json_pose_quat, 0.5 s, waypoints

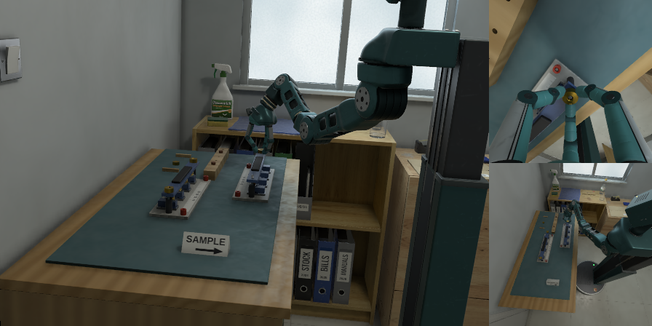R 407 -475 944, 0 1 -100, -98 -18 0, 20, tips 0 -18 152, 16 9 152, -16 9 151. Base. Camera 278 1351 1409, 10 -96 -27, -99 -12 5
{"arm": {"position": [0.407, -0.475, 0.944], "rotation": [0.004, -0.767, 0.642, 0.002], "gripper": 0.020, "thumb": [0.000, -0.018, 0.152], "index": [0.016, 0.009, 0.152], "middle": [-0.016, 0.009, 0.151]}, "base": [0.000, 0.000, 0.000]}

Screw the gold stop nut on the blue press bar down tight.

{"arm": {"position": [0.407, -0.475, 0.945], "rotation": [0.003, -0.407, 0.913, 0.004], "gripper": 0.004, "thumb": [0.000, -0.001, 0.143], "index": [-0.007, -0.004, 0.137], "middle": [0.006, -0.004, 0.137]}}
